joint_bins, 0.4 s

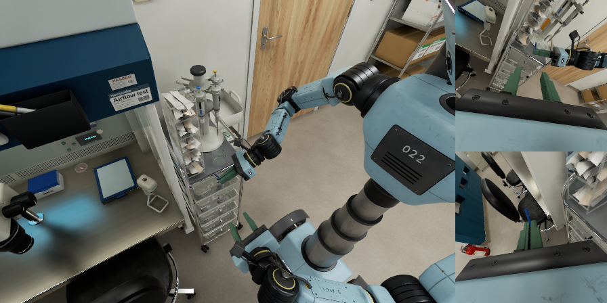R joints -14 49 -15 129 -6 -56 -104, 421 -334 990, 85 -11 -52, -29 -92 -26, 2. L joints 44 0 -38 69 -95 72 -41, 473 -138 1067, -15 -91 -39, -93 -1 37, 40. Torso joints 416. Camera 633 66 1679, -33 -56 -76, -86 50 0

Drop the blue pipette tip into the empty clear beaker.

74 171 179 129 157 123 139 0 128 128 128 128 128 128 128 92 128
